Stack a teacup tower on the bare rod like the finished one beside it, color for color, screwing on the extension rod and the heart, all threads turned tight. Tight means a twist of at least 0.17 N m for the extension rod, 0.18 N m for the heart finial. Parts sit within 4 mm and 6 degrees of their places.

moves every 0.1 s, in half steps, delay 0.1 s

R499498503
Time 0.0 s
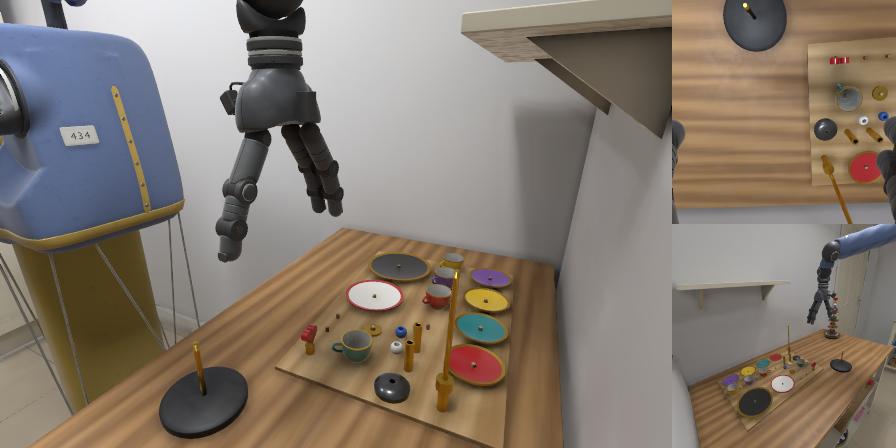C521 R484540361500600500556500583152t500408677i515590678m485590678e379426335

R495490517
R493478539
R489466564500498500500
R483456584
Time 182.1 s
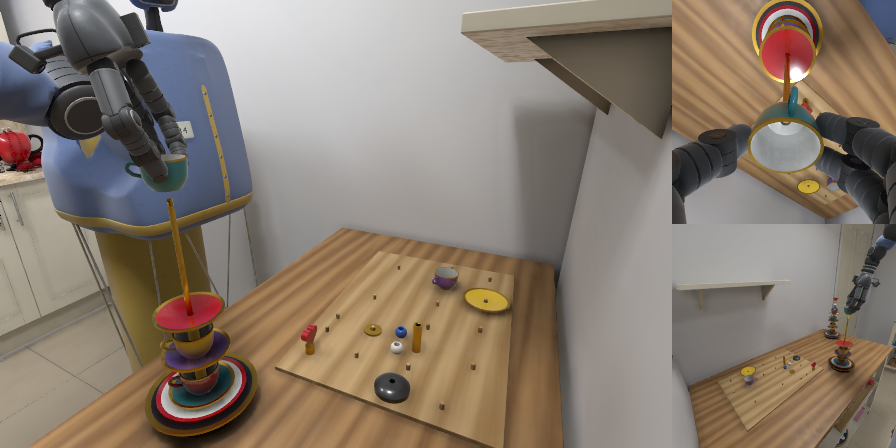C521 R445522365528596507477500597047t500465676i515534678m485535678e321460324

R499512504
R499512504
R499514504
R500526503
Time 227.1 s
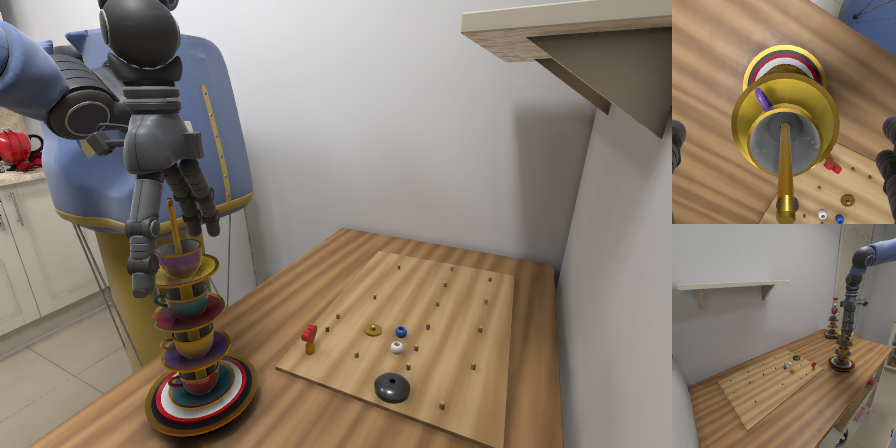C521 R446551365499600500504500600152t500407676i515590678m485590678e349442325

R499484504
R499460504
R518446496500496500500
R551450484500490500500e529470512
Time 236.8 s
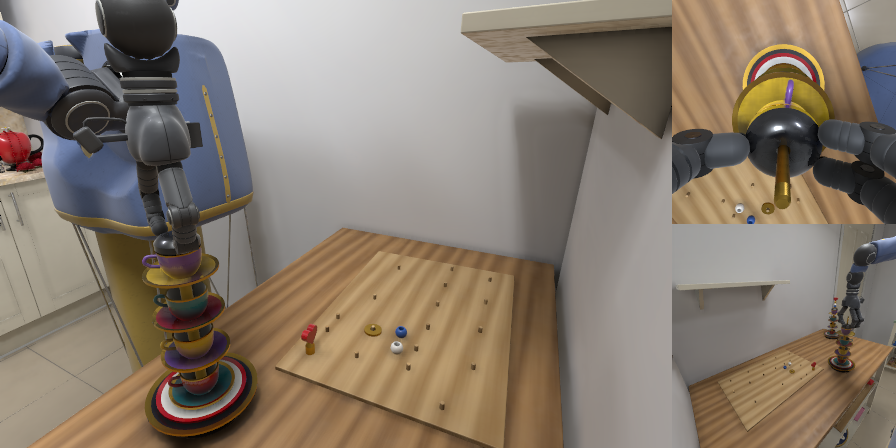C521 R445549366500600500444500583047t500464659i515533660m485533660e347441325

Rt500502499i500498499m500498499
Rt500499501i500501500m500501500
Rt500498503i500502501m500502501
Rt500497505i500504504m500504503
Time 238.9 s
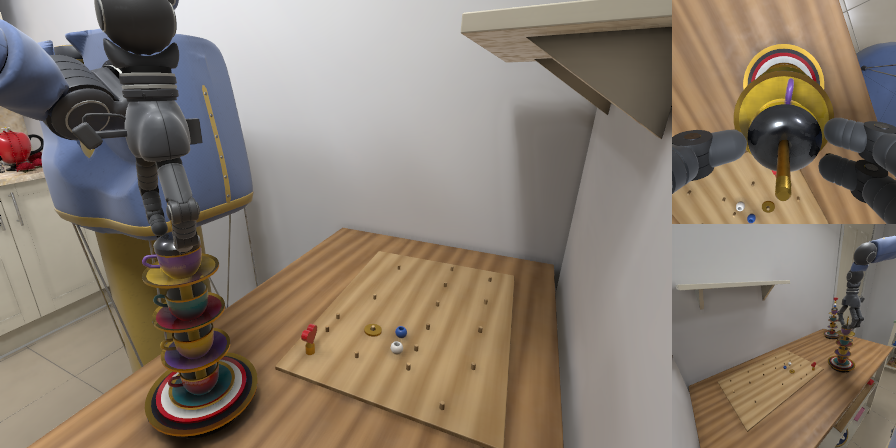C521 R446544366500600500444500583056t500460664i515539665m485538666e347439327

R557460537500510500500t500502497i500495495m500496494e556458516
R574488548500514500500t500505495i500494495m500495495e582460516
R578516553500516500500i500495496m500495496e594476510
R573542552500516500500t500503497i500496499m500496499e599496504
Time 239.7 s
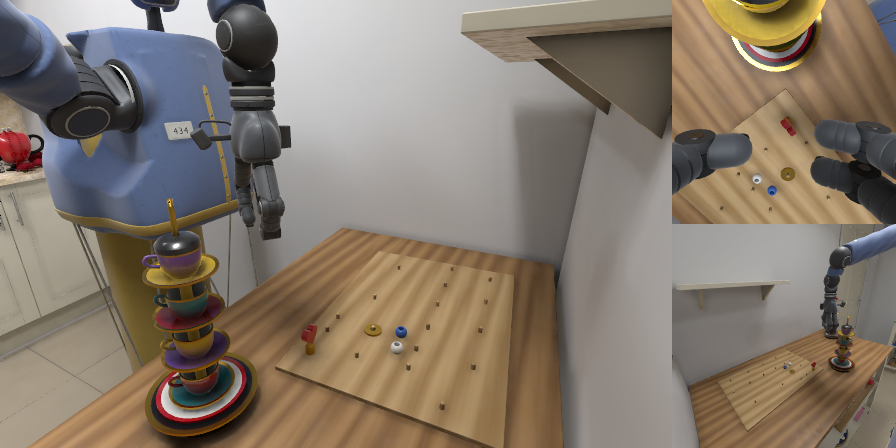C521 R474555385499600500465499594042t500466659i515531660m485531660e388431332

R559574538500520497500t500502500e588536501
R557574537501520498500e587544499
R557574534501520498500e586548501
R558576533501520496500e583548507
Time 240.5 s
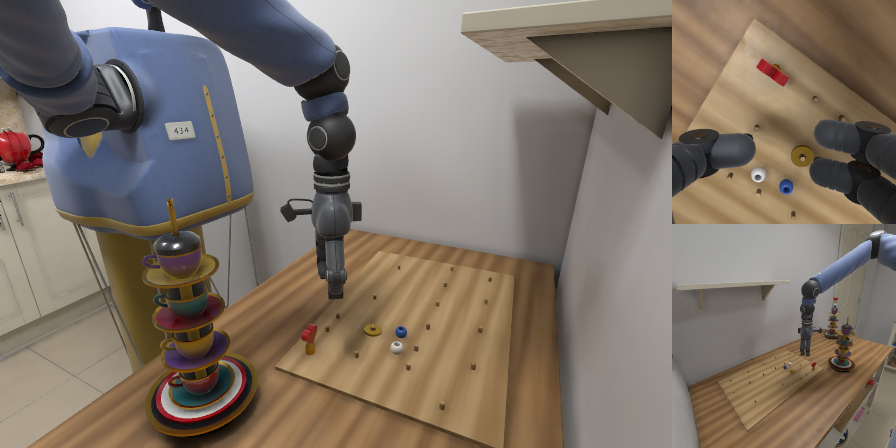C521 R501588399499600501494499600040t500468659i515530660m485530660e429448339

R561572530500518497500
R558570530500516497500e570556521
R552564531500514497500e563552524
R540550526500510497500e546546516
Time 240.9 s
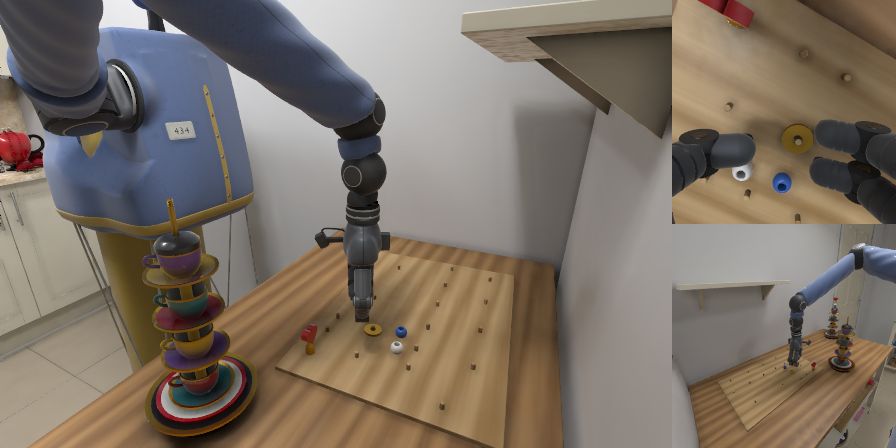C521 R513604406499600501506499600040t500468659i515530660m485530660e445459344

R526536518500506497500e531534512
R514516508e513520503
Re502514497
hold
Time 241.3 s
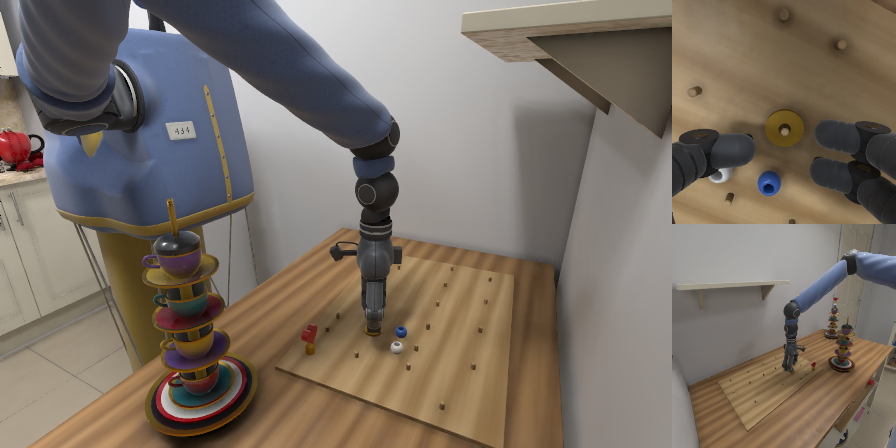C521 R517609408500600501509499600040t500468659i515530660m485530660e449464346

R499498502500500500500
R499502502
R498516503
R498528503
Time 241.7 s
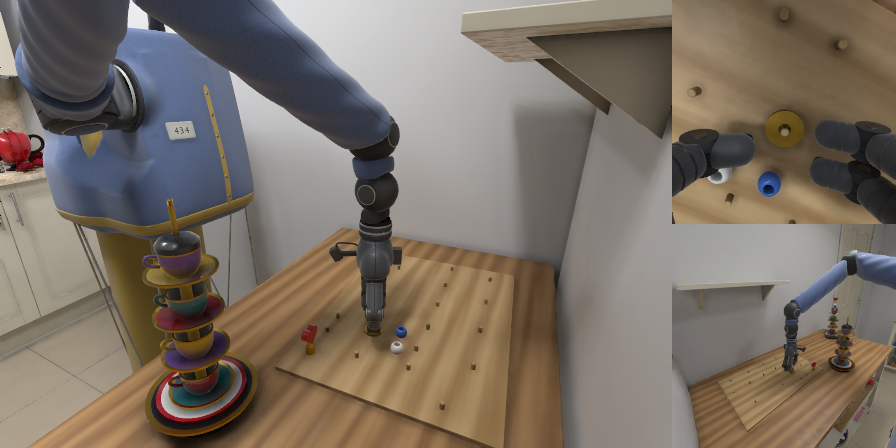C521 R517610408500600501509499600040t500468659i515530660m485530660e450465346

R499532504
R500526503e510518503
R499518502
R499510502
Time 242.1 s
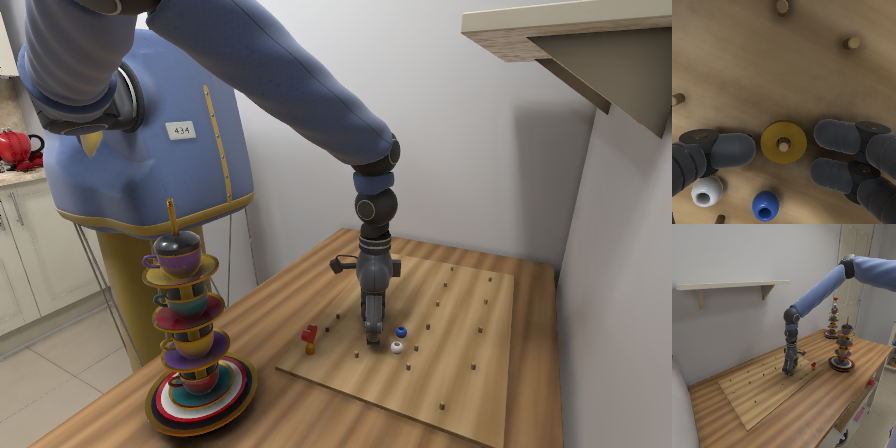C521 R517617408500600501509499600040t500468659i515530660m485530660e452469346

hold
hold
Rt500504500i500496500m500496501
Rt500512500i500488500m500489501
Ri500488500m500488500
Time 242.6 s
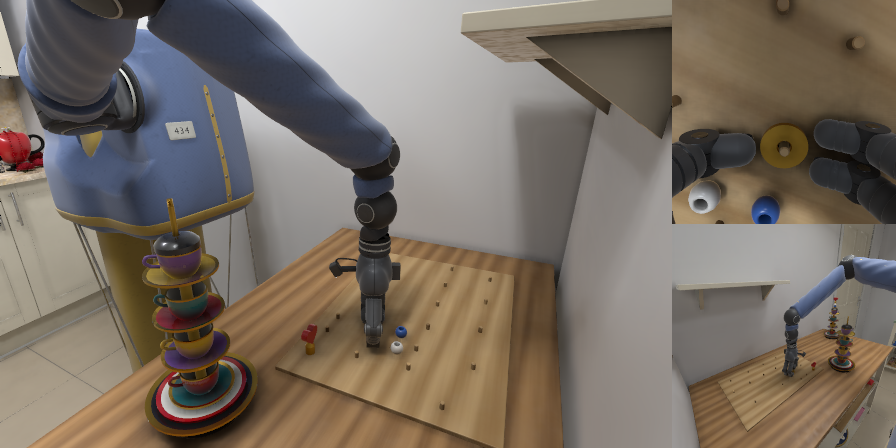C521 R517617408500600501509499600036t500470659i515528660m485528660e452469346

Rt500509500i500494500m500494500
Rt500497499i500499499m500499499
Rt500498498i500498498m500497498
Rt500500497i500496497m500496497
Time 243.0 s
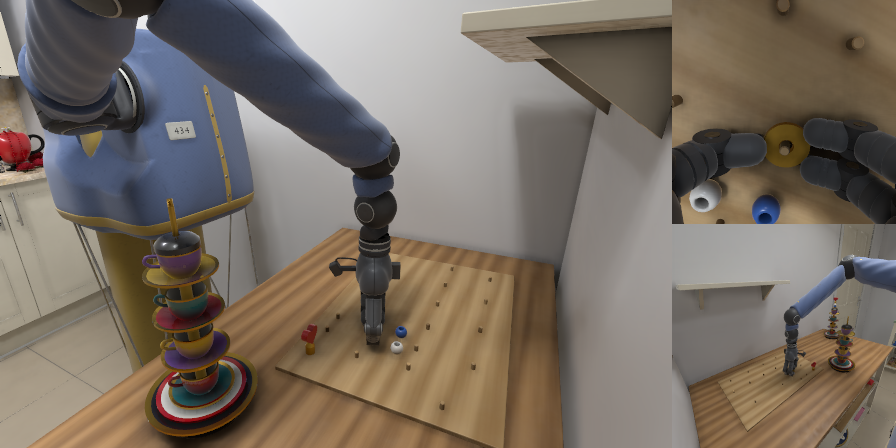C521 R517617408500600501509499600026t500475659i515523661m485523661e452469346

Rt500503498i500496498
Rt500505499i500495499m500496499
hold
hold
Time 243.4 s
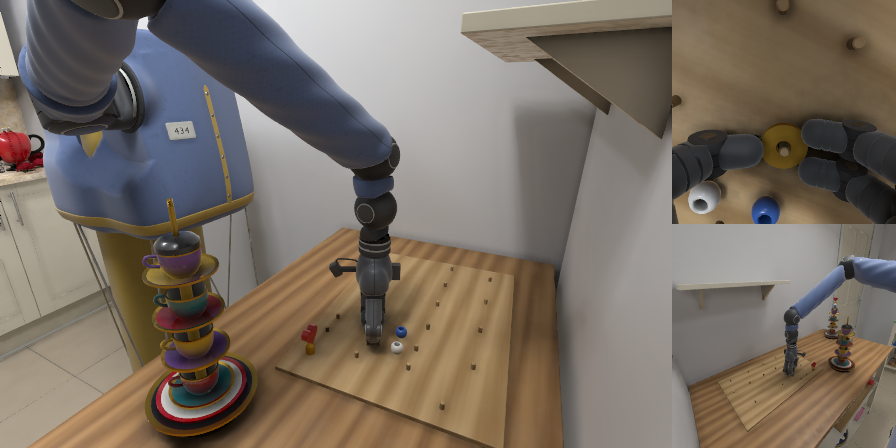C521 R517617408500600501509499600025t500474658i515521660m485522660e452469346

Ri500495498
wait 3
R499490502
R499480502
R500472503
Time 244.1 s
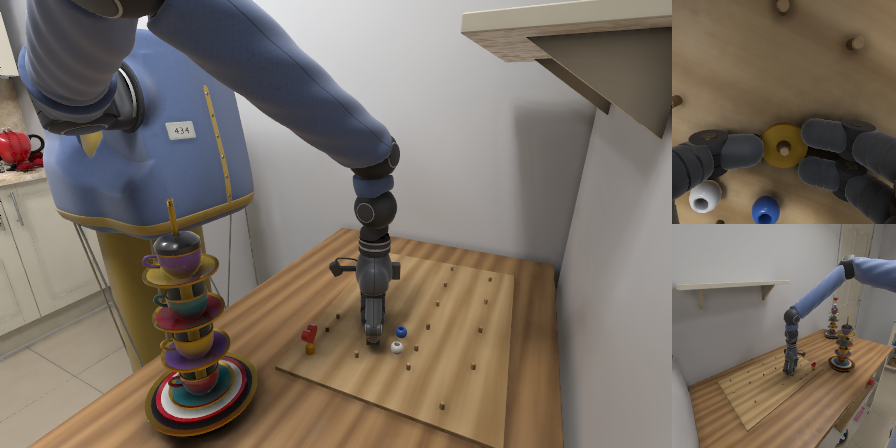C521 R517616408500600501509499600025t500474659i515521660m485522661e451468346

R500470503
R497460500
R491448498
R479430491e465454490
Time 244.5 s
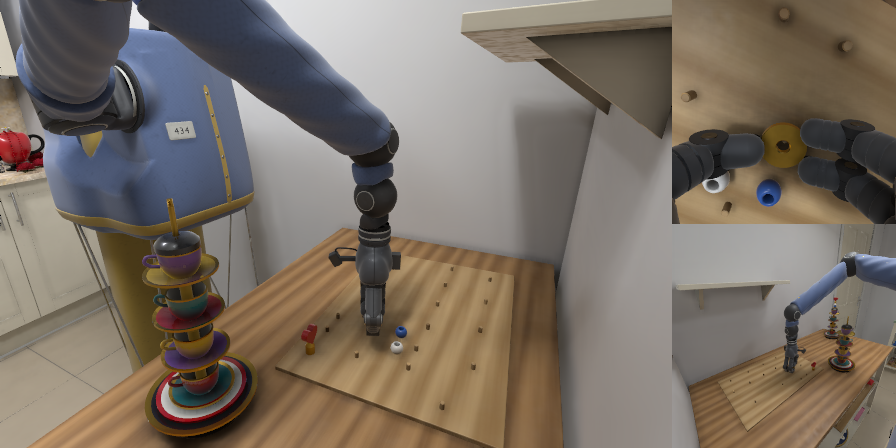C521 R517609407500600501509499600025t500474659i515521660m485522661e448463345

R465418480e447444484
R454414471e431446474
R446416468e424452471
R442418467e420454473
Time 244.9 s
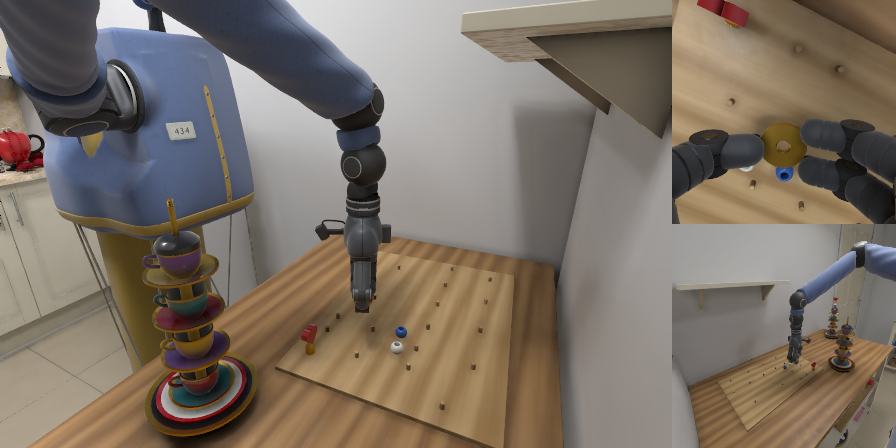C521 R508592402501600501509499600025t500474659i515521660m485522661e433451340

R440422466e417456473
R440422466e413460475
R439422465e412464477
R437424464e408466479
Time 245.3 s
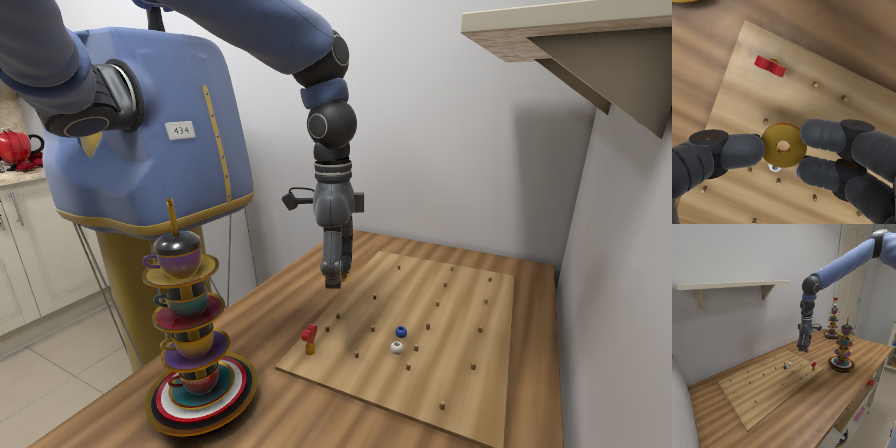C521 R496575394501600501509499600024t500474659i515521660m485522661e413441334

R439422465e407468483
R437422466e406472487
R440422466e405474489
R440422466e406478490
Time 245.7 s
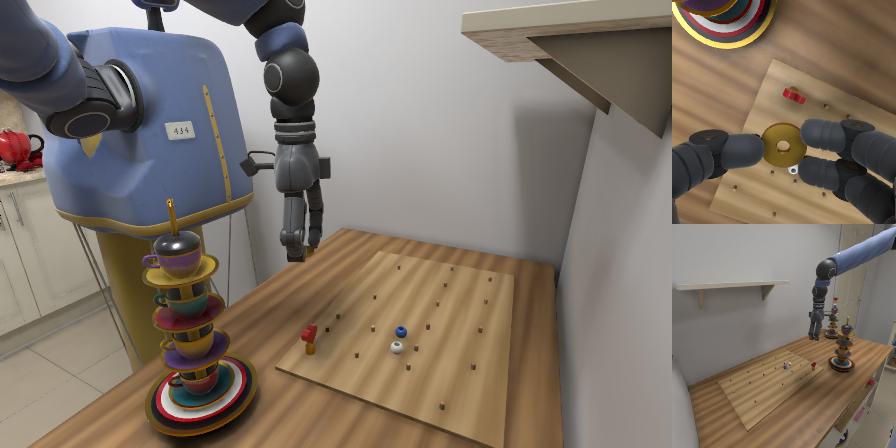C521 R482559386501600501509499600024t500474659i515521660m485522661e392434331

R439420468e407482493
R438422469e407484496
R439422468e407488499
R435426467e407496499
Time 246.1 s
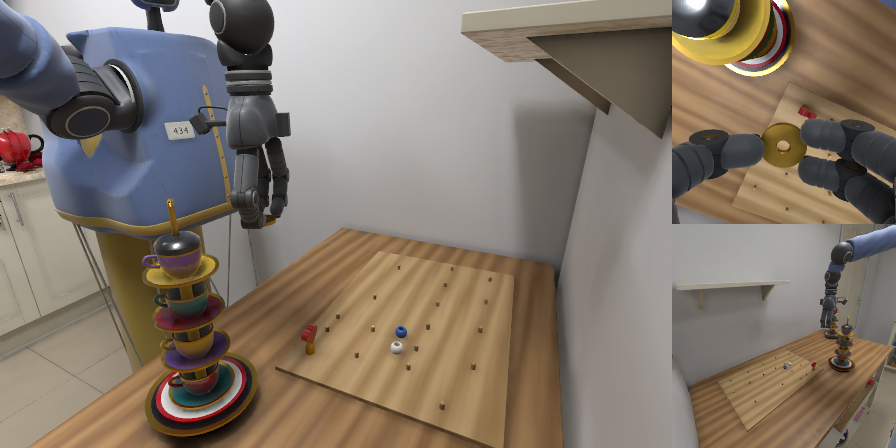C521 R469543378501600501509499600024t500474659i515521660m485522661e370430330

R429434465e406504497
R426450462e405514495
R426466462e412526492
R438484469e431530491
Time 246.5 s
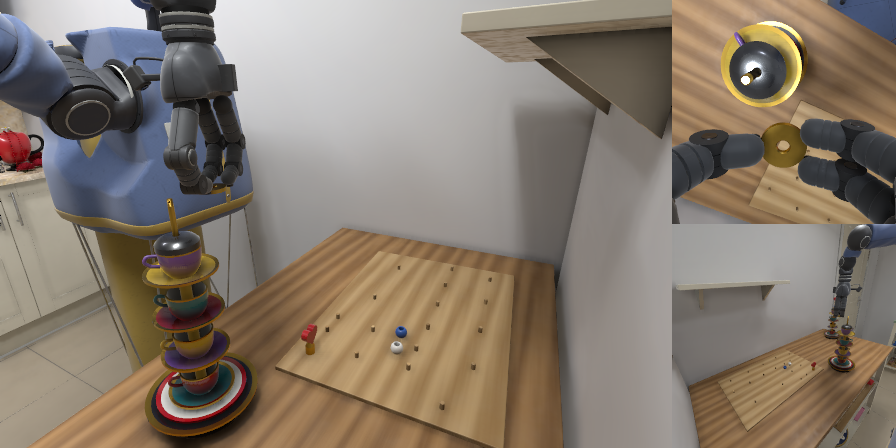C521 R453530370501600501509499600024t500474659i515521660m485522661e349433329

R455496480e452524493
R477500490
hold
hold
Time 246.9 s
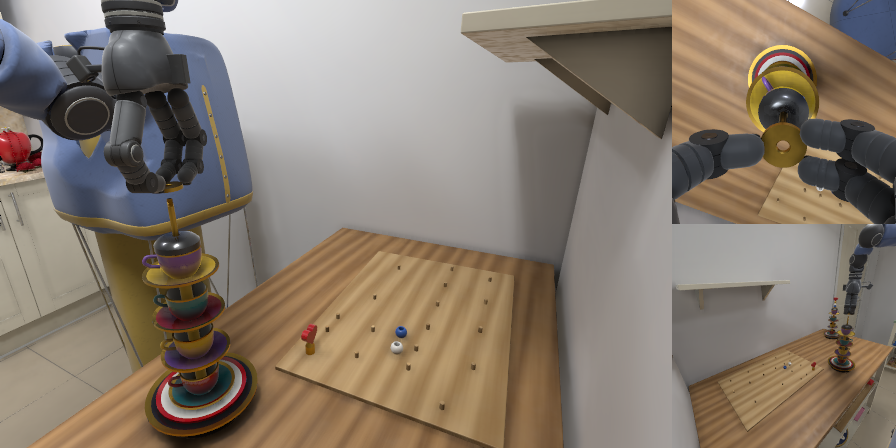C521 R445530365501600501509499600024t500474659i515521660m485522661e343436329

hold
R499504504
R498510506
R499512504
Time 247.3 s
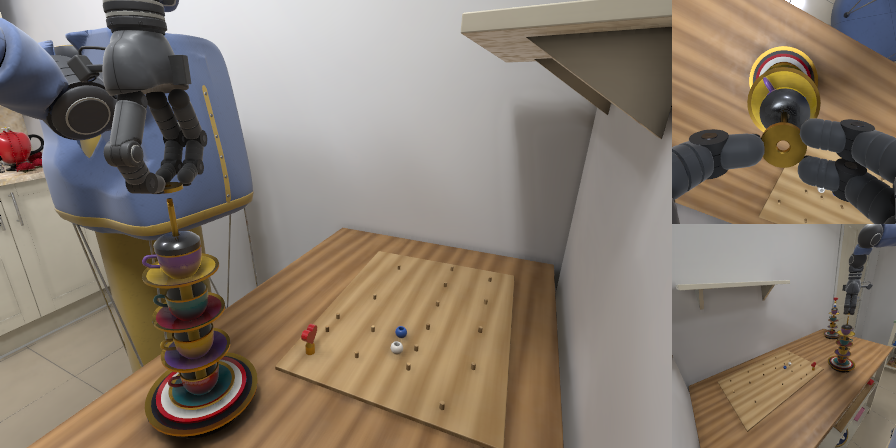C521 R445531366500600500509500600024t500474659i515521660m485522661e344436328

R500510503
R499510504
R499514504
R499526504
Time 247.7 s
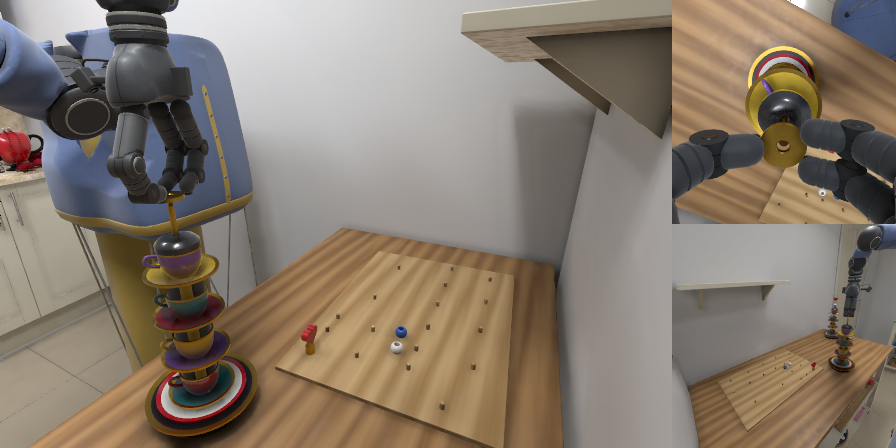C521 R445534366500600500509500600024t500474659i515521660m485522661e344438328

R499536504
R500540503e501520488
R499538502
R498528503
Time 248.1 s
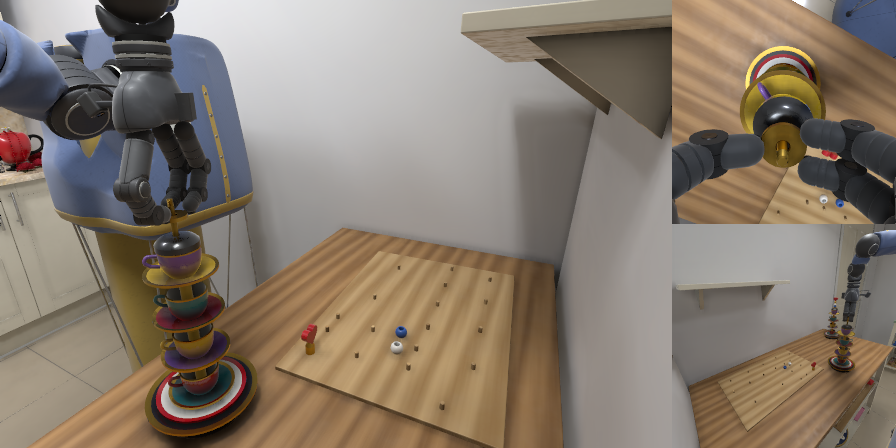C521 R445542366500600500509500600024t500474659i515521660m485522661e346441326

R499518504
hold
R500500503t500503498i500497498
Rt500501499i500499499m500499499
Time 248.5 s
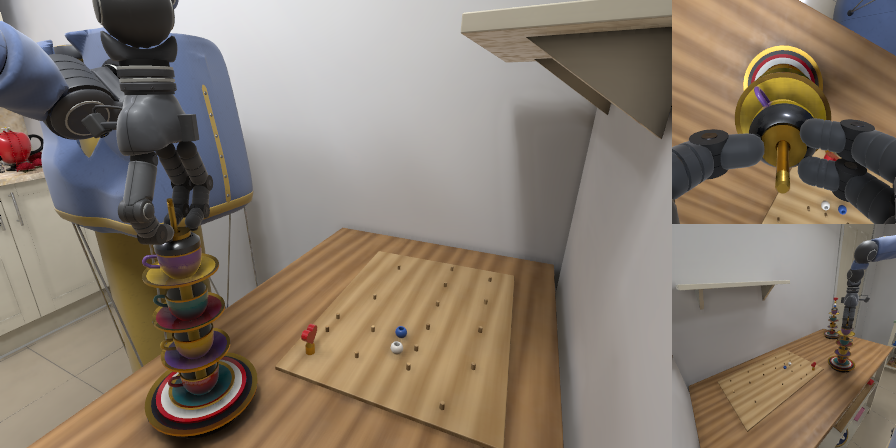C521 R445546366500600500509500600024t500474659i515520660m485522661e347442325

Rt500499500i500501500m500501500
Rt500498500i500503500m500503500
Rt500496500i500504500m500504500
Rt500492500i500510500m500510500
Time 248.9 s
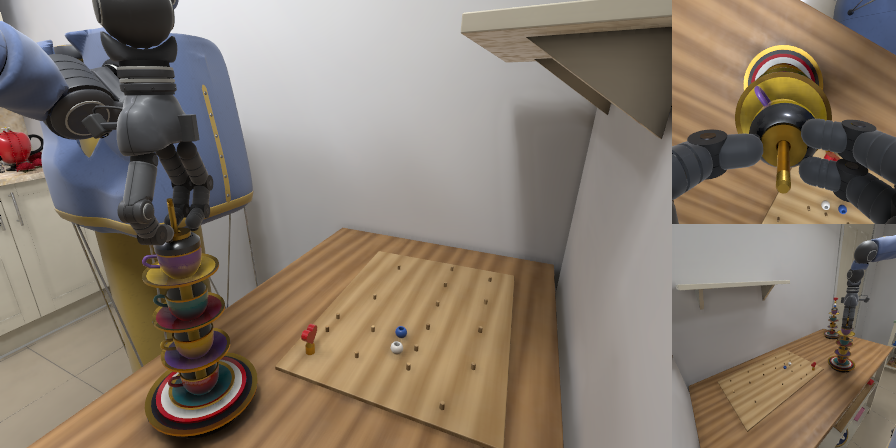C521 R445546366500600500509500600029t500472659i515523660m485524660e347442325

Rt500494500m500508500
Rt500497500
hold
hold
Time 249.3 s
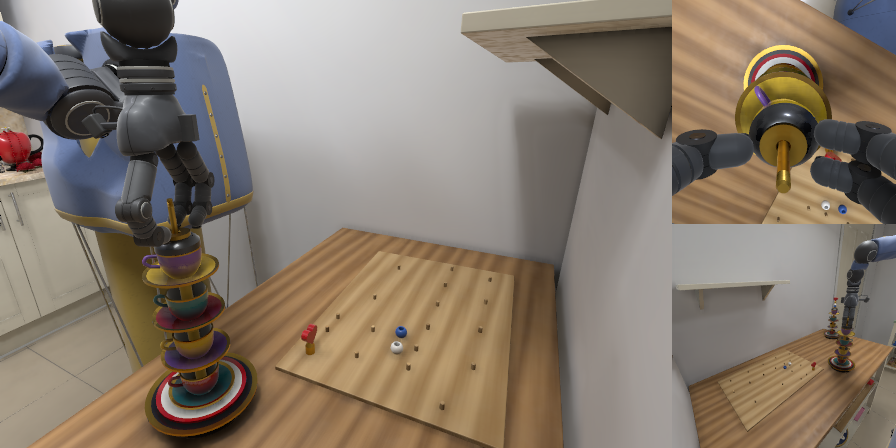C521 R445546366500600500509500600042t500467659i515531660m485531661e347442325

R499474504
R502448504
R515430507500504500500e499468517
R534430509499510502500t500504500i500496500m500496500e521454522
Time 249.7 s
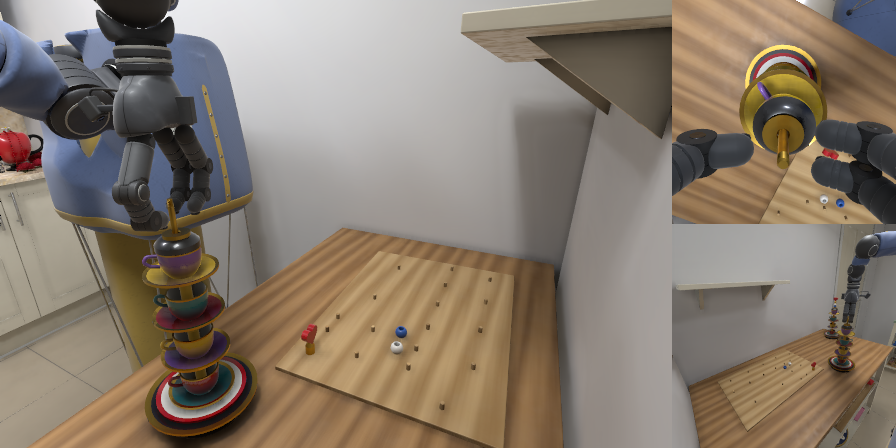C521 R446537366500600501510499600042t500467659i515531660m485532661e346438327

R563464516499516502500t500503499i500499499m500498499e559460516
R586508524500520500500t500503500i500497500m500497500e589478506
R589544529500522500500t500501499i500499499m500499499e600494499
R582560531500524500500t500501500i500498500m500498500e596506497
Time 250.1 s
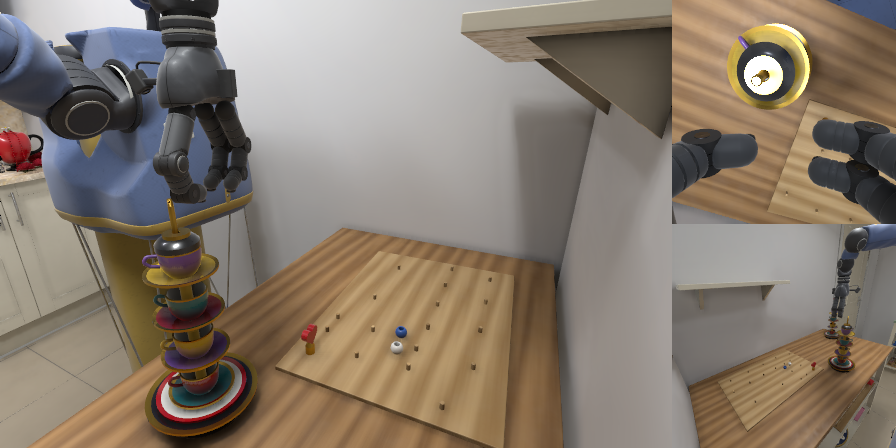C521 R463537370499600500524500597036t500470658i515529660m485529660e364431330

R571568535501528498500i500499500e592516496
R566570539500528497500m500499500
R565572540500528497500t500501500i500499500m500499500
R565576540500530497500i500500501m500500501
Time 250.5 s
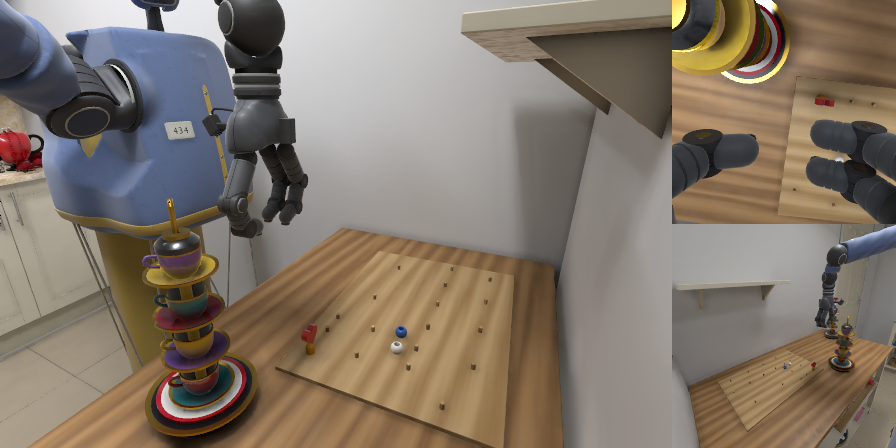C521 R478552377499600500543501590035t500471658i515528660m485527660e386433330

R563578539500532497500m500500501e588538501
R563578539500532497500m500501500e588538505
R562576538500532497500m500500499e588544505
R563576539501530498500e586548506
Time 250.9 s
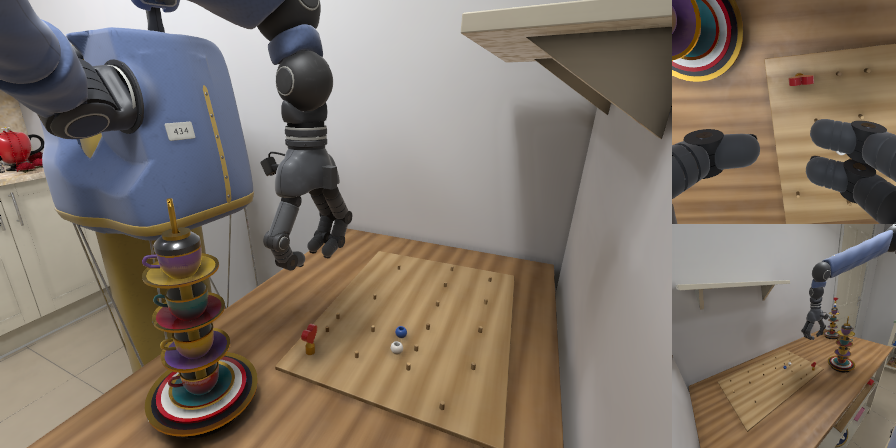C521 R492569385499600500563501577034t500471658i515528660m485528660e408440332

R564576538501530498500e587552509
R567574537500530497500e586554514
R569572539500530497500e583554517
R569572539500528497500e584556522
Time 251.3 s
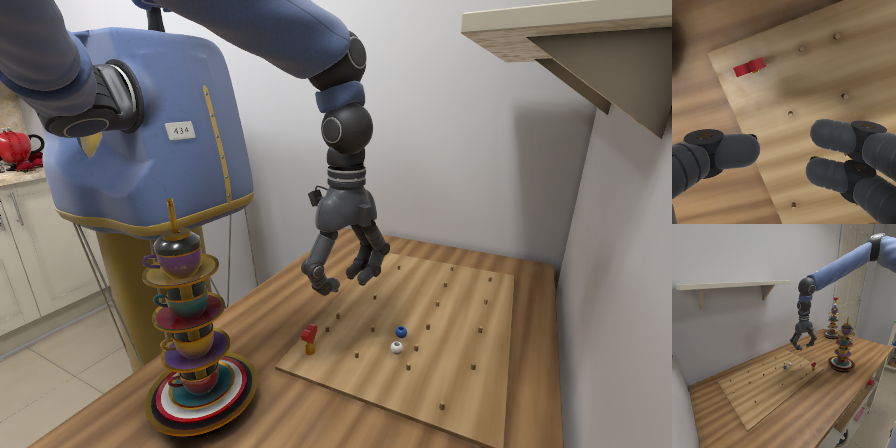C521 R507585393498600501579501561034t500471658i515528660m485527660e428450337

R570570534500528497500
R573570534500526497500
R570568534500524497500
R564564532500520497500e568556530
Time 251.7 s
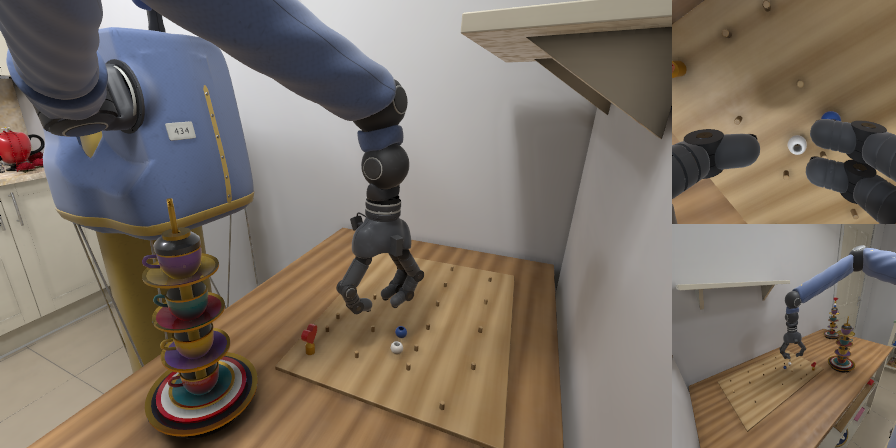C521 R522600400498600501589501545034t500471658i515528660m485527660e445462343

R549550525500514497500
R534534519500510497500
R516518512
hold
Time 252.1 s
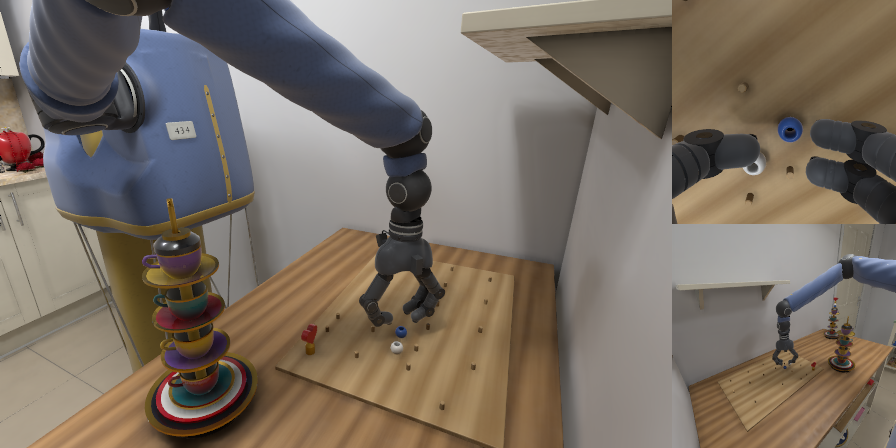C521 R530608404499600501593501538034t500471658i515528660m485527660e453469348

hold
hold
R500516503
R500534503498502499500
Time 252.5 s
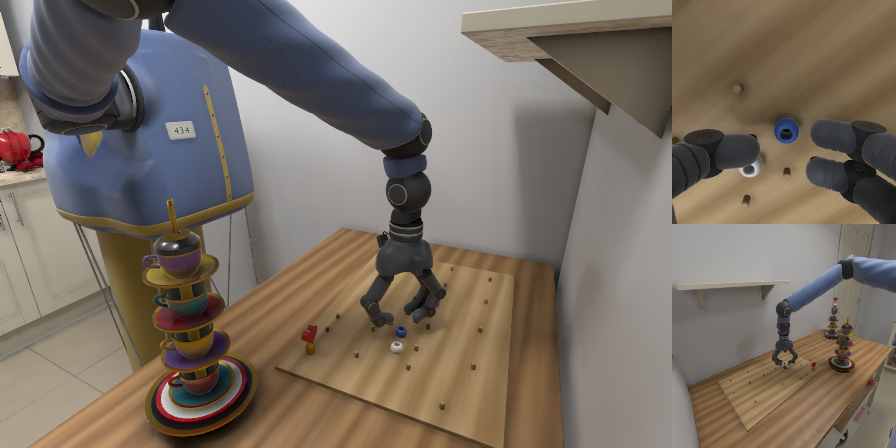C521 R530609404500600501593500538034t500471658i515528660m485527660e454470347

R498536503
R499524502
R499516502e508514503
R498512503e508506506
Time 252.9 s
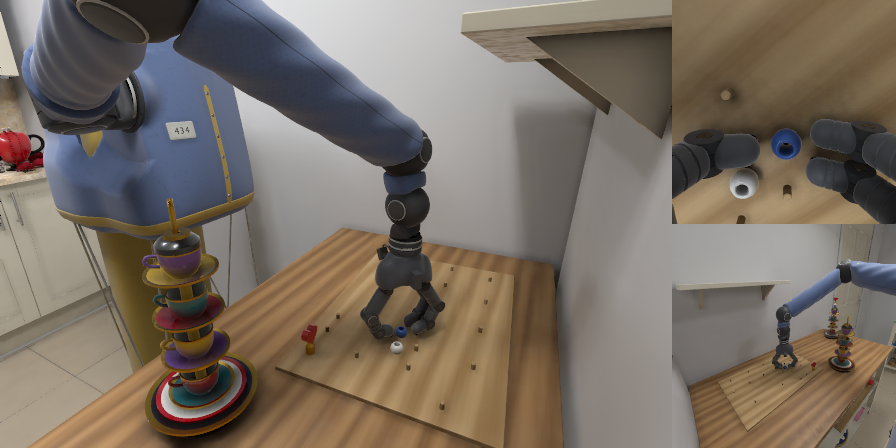C521 R530616404500600500593500537034t500471658i515528660m485527660e455474347

Re505504504
hold
Rt500504500i500495499m500496500
Rt500505500m500495500
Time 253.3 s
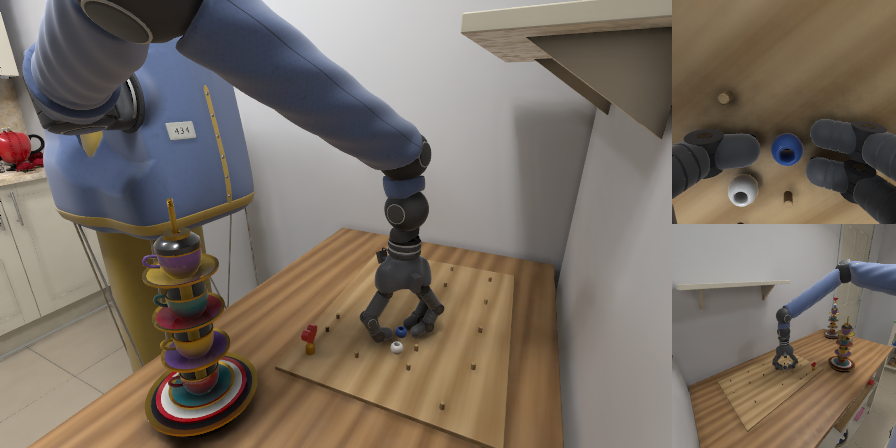C521 R530617404500600500593500537033t500472658i515527660m485527660e456474348

Ri500495499
Rt500503500i500495500m500495500
Ri500495500m500495500
Rt500502500i500496500
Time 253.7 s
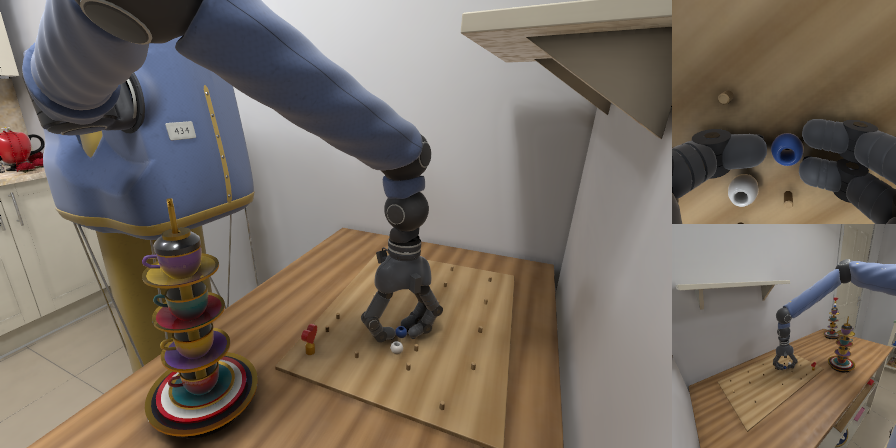C521 R530617404500600500593500537022t500477658i515521660m485521660e456474348

Rt500503500i500495500m500495500
Rt500504500i500496500m500495500
Rt500504500i500496500
Rt500504500i500495500m500495500
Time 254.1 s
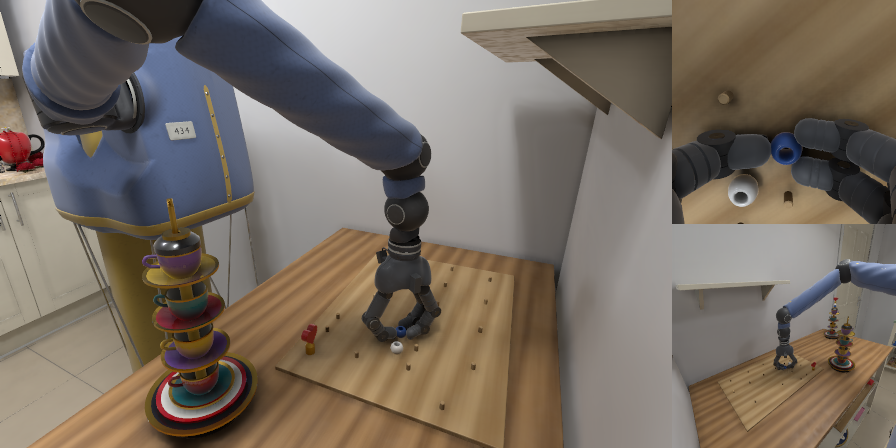C521 R530617404500600500593500537013t500480659i515516660m485516660e456474348

Rt500500499i500499500m500499500
Rt500501498i500499499m500499499
Rt500503497i500498498m500498498
Rt500504498i500497498
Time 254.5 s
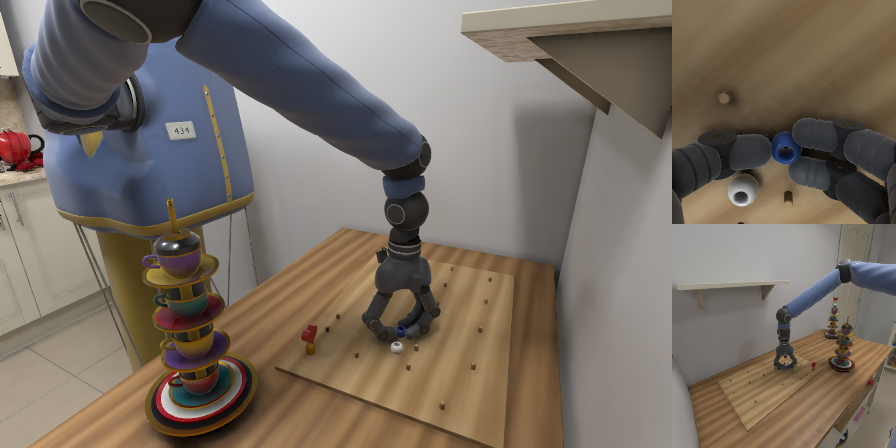C521 R530617404500600500593500537012t500480658i515515660m485514660e456474348

Rt500505499i500496499m500497499
Rt500503500i500497499
Rm500498500
hold
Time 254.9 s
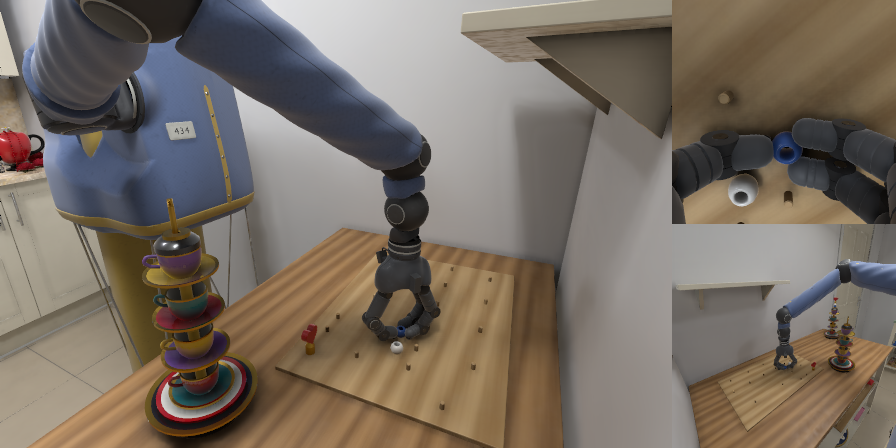C521 R530617404500600500593500537011t500481658i515515660m485514660e455474348

hold
R499488502
R500478503
R500472503
R498468503
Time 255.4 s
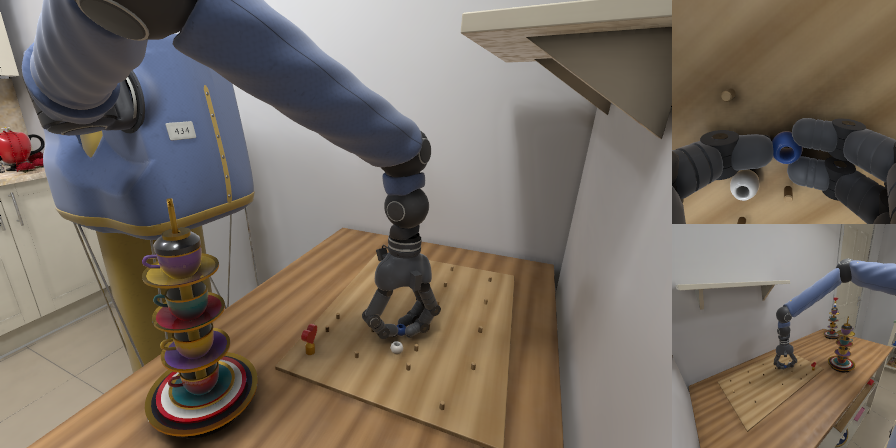C521 R530614404500600500593500537011t500481658i515515660m485514660e455472348

R493456499
R484442495
R467428487e459458481
R448418479e441446474
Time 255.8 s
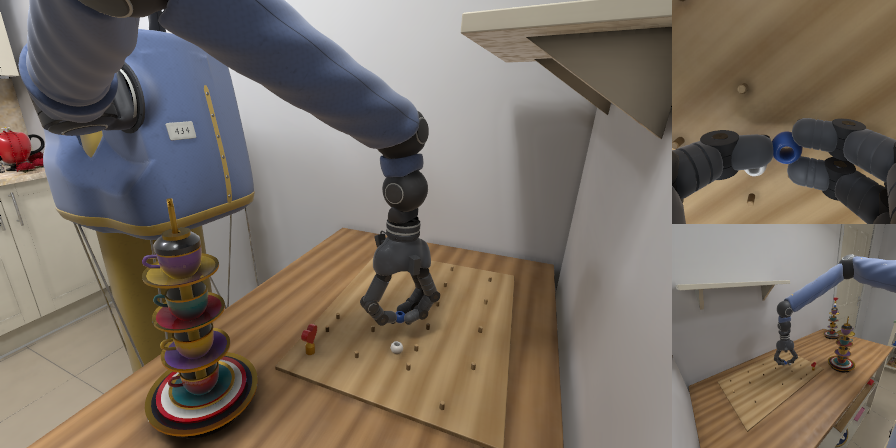C521 R528604403501600500593499537011t500481658i515515660m485514660e448465345

R438414475e432448470
R434414474i500496498m500498499e427448471
R434414474m500497499
R434416471t500504498
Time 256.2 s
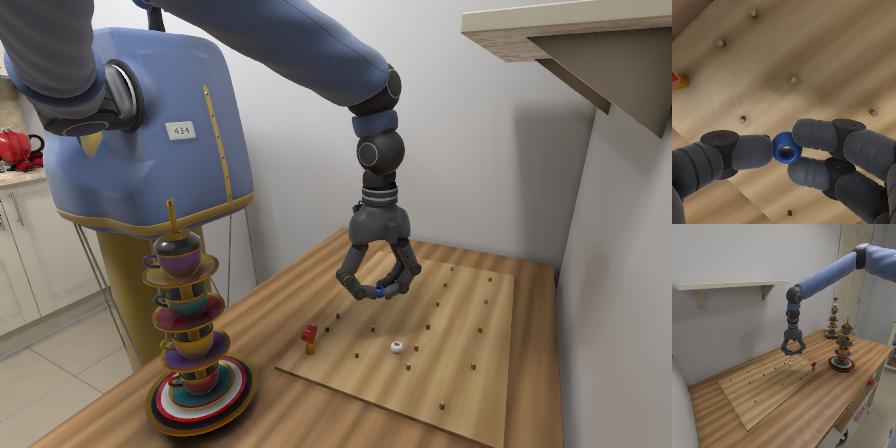C521 R515586397501600500593499537011t500481658i515515660m485514660e432452338

R433414473t500505498i500495497m500496498
R434414474e416456480
R434416474e415454485
R433416473e413460485
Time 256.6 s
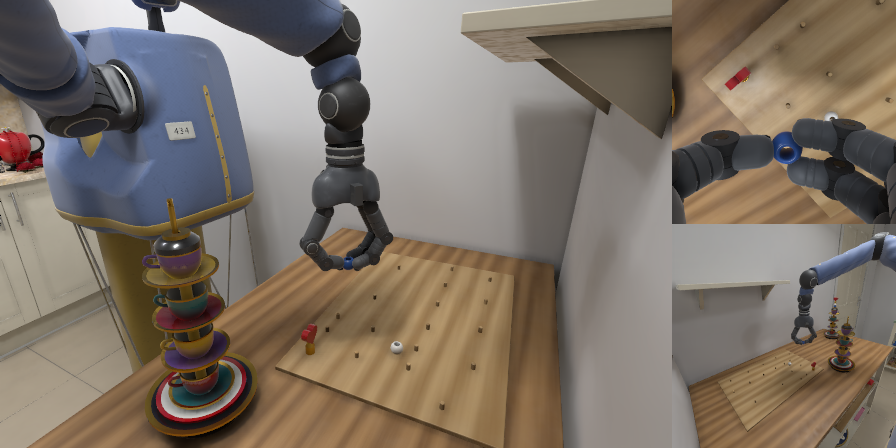C521 R500568390501600500593499537010t500482658i515515660m485513660e412442333

R431416471500500503500e408468484
R431418471e407472486
R429420470e407476489
R428422469e406480490
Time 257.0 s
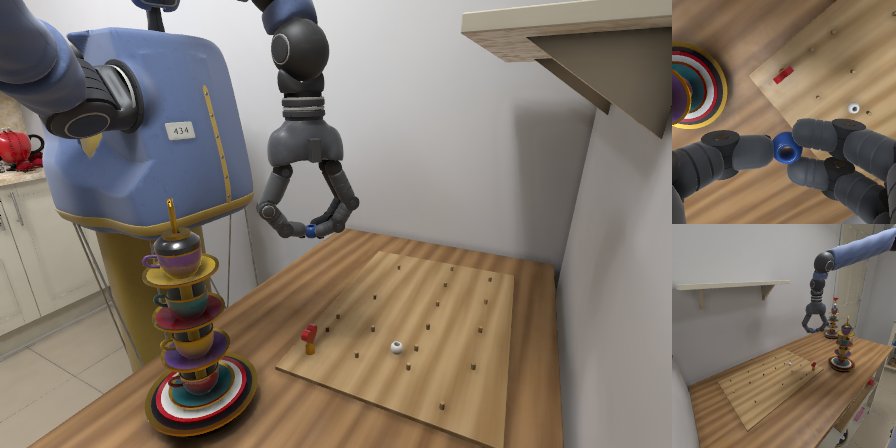C521 R485551383501600500593499537010t500482658i515515660m485513660e391435330

R425426469e402486492
R421430468e399492492
R415438466e398502491
R411446464e396512490
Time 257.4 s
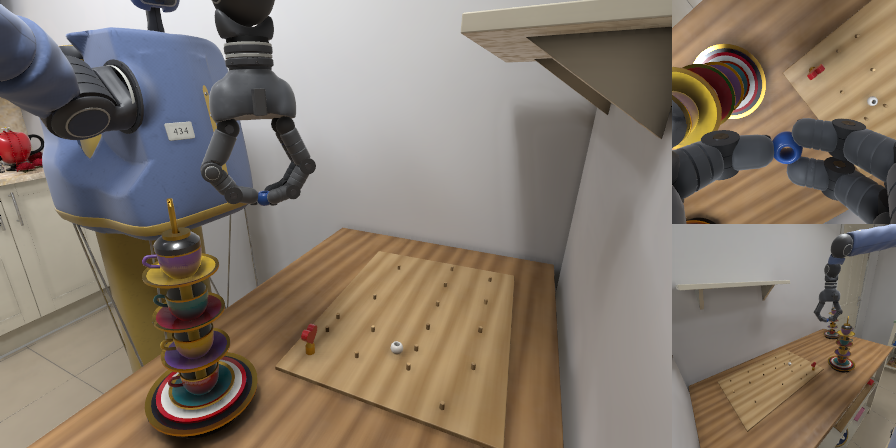C521 R469535376501600500593499537010t500482658i515515660m485513660e368433328

R410464463e397524488
R413480462e401522494
R428492469e419514500
R449496481e441506504
